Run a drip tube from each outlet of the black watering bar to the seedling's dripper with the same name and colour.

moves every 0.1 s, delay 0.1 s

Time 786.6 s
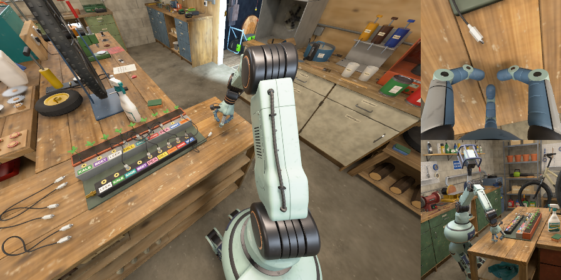C551 R517645401474596495519510598026t500479632i517511632m481511633e533536334

R499495497510526507500
R498495497510526505500
R496496496510526504500
R496496495510527502500
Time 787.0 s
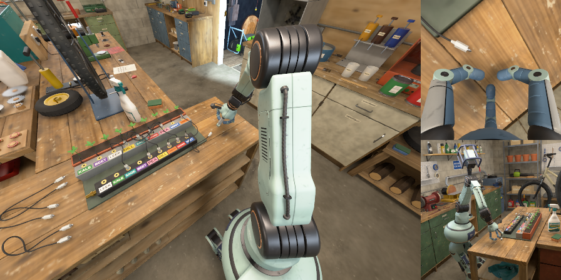C551 R516642401468592522555499584025t500479632i517511632m482510633e534526324

R495496494510527500500
R494496493510527499500
R494498492509527497500
R492498492508527495500
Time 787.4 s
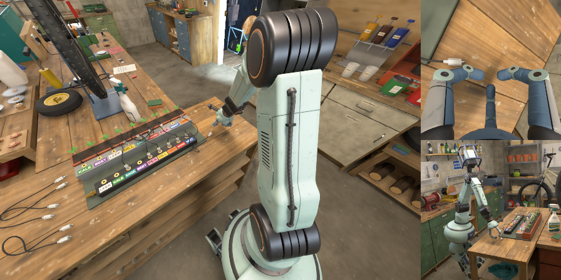C551 R514640398485586548586487550025t500479632i517511632m482510633e529519313

R491499491507527494500
R491500490506528493500
R491502490504527492500
R491504491502524492500
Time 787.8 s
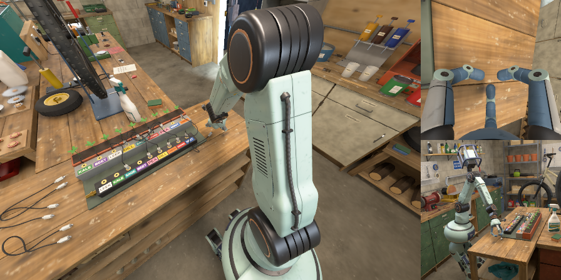C551 R512640394511582556596476515025t500479632i517511632m482510633e522518310

R493507493501517494500
R496510495
R499508498
hold
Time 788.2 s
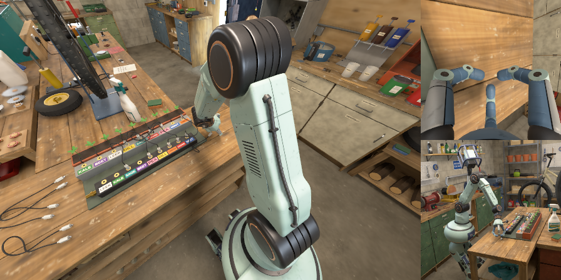C551 R510643391528580553595470496025t500479632i517511632m482510633e515522313

hold
Ri500499500m502499499
R500498500500497501500t500501500i499499500
R500496500500492502500t500503499i496497498m505497497
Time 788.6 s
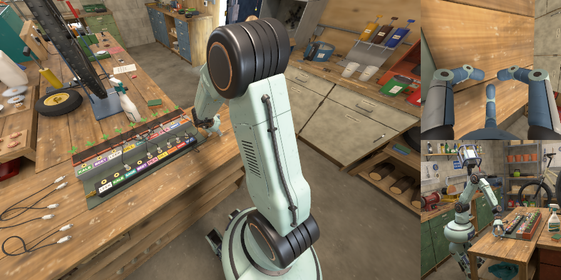C551 R510643391527580553595470497025t500479632i517510632m482510633e515522313

R500495499499485503500t500501500i499499500m501500500
R499496499498478504500t500502499i497498499m504498499
R499496499496475505500t500500501i500500501m500500501
R498497498494474504500t500502499i497498499m503498499
